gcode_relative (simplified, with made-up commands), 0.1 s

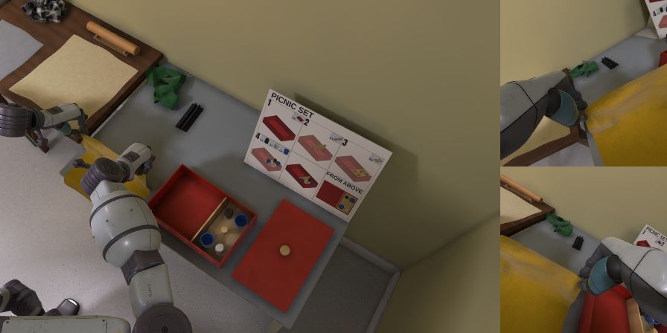R 621 -160 134, 8 9 -99, 100 0 8, 0, tips 19 48 153, 29 60 154, 7 57 152. L 615 91 129, 7 -9 -99, -100 1 -7, 0, tips 16 -52 152, 30 -59 154, 6 -65 155. Base. Camera 326 -746 1287, 38 23 -90, 54 -84 1

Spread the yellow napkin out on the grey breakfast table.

T1 G91 G1 X-16.4 Y0.0 Z-5.8 A0.0 B-3.7 C0.0 S0.0
T2 G91 G1 X-15.9 Y0.2 Z-5.7 A-0.2 B-3.8 C0.0 S0.0
